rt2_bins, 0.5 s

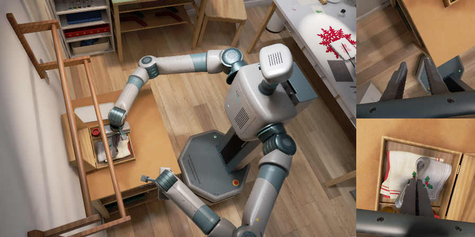R 716 -131 88, 15 10 -98, 99 1 15, 3. L 563 190 221, -6 -16 -98, -35 -92 17, 39. Base. Camera 739 435 1448, -26 -40 -88, -93 34 13

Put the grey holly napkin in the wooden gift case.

0 112 128 115 127 117 128 255 128 128 128 128 128 128 177 128 128 128
